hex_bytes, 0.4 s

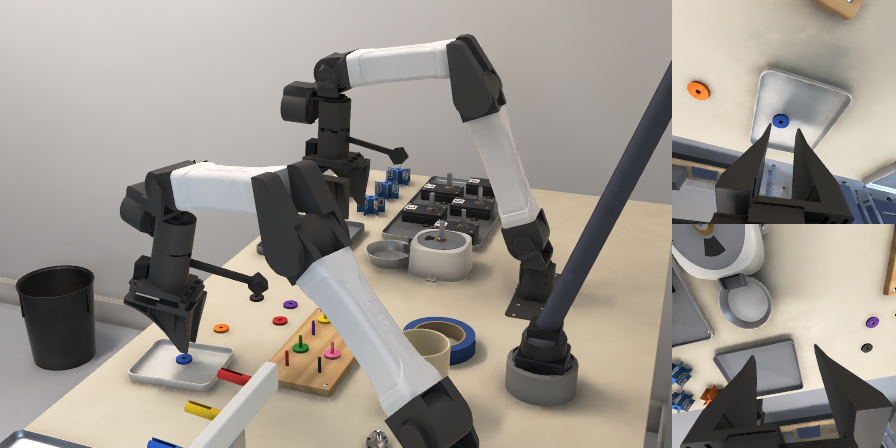R 28 590 1558, -5 100 0, -38 -2 -92, 75. L -225 670 1206, -20 98 3, -19 -1 -98, 32. Camera 712, 0 37 93, 100 1 0

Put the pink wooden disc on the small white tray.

800800800800800800000B5A71A57282A7CC7FD778
